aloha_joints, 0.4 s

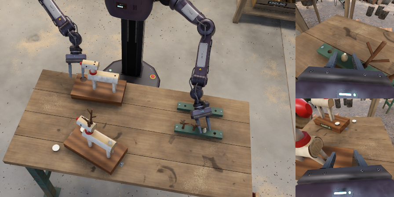R joints 69 78 -98 127 -8 -38 -89, 529 -220 130, 80 17 -57, 21 -98 0, 58. L joints 78 56 -117 61 -6 -23 -59, 700 543 43, 76 36 -54, 43 -90 0, 45. Torso joints 739. Base. Camera 1550 259 1547, -55 -3 -83, -15 99 6
[1.358, 0.969, -2.044, 1.070, -0.108, -0.407, -1.036, 0.41, 1.207, 1.356, -1.709, 2.213, -0.144, -0.672, -1.552, 0.52, 0.739, 0.000, 0.000, 0.000]

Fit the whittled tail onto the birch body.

[1.358, 0.969, -2.044, 1.071, -0.109, -0.407, -1.036, 0.09, 1.207, 1.356, -1.709, 2.213, -0.145, -0.672, -1.552, 0.52, 0.739, 0.000, 0.000, 0.000]
